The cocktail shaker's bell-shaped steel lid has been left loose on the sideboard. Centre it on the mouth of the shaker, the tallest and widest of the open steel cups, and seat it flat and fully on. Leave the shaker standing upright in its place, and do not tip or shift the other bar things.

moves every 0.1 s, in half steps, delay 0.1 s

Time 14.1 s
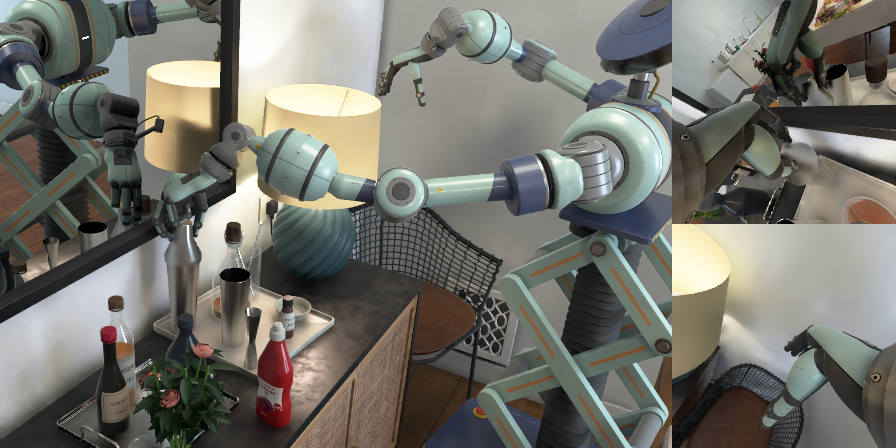C524 R550608696501600500419500559096t515488623i521606624m504606625r487607622e638583723 L439647571498600497594503534028t518477624i524436625m505431624r490457556e543619562

L510500495
L512494497t501500500i500499500m500499500
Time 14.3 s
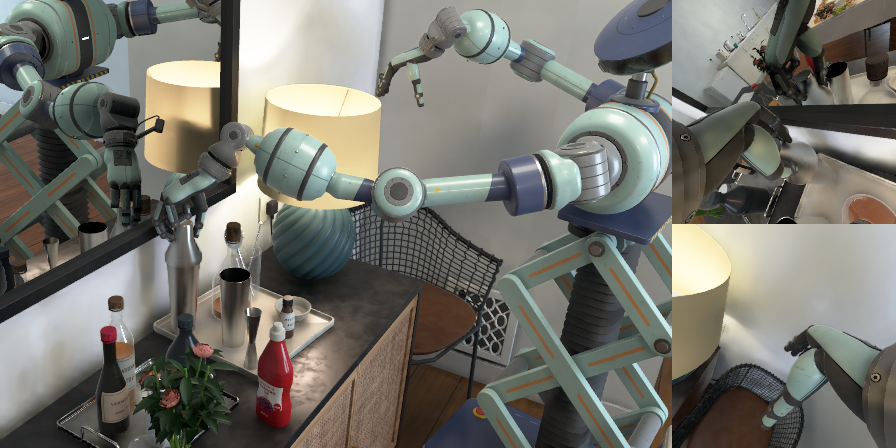C524 R549608695501600500419501559096t515488623i521606624m504606625r487607622e638583723 L439648570500600497594501534032t517479625i525435625m505430624r490457556e543618562

L512492497i500499500m500499500
L510486497t500504500i500495500m500495500
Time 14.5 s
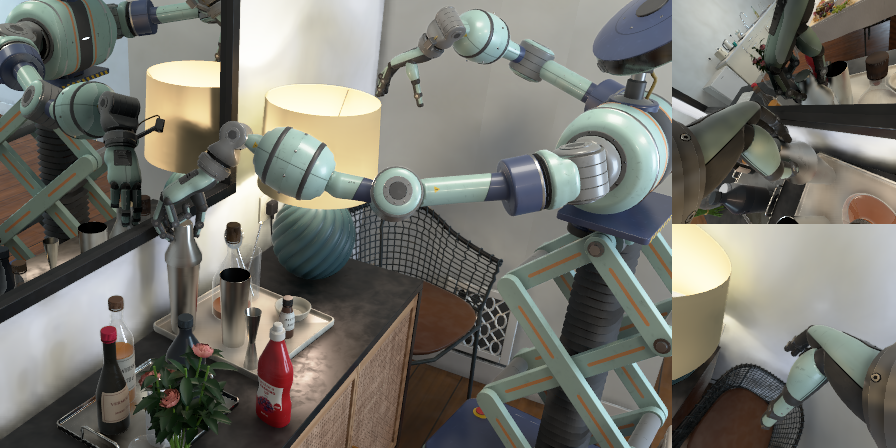C524 R549608696501600500419501559096t515488623i521606624m504606625r487607622e638583723 L439647570501600497594500534033t518479625i525434625m505429624r490457556e543618562

L510478499t498507500i500490500m501492501r500502505
L514460499t498505500r500503506
